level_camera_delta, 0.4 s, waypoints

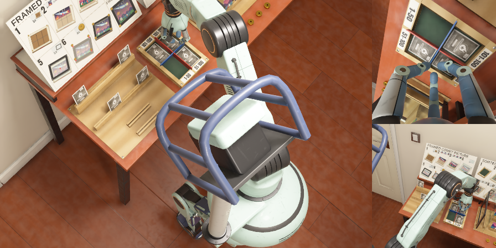R 130 1603 904, 16 98 -13, -73 20 65, 17, tips 0 -17 146, 14 9 147, -14 8 146. Base. Camera 1675, 9 94 34, 99 -10 0

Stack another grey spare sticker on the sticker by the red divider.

R506490495500500500501t500500500i500500500m500500500 B500500500
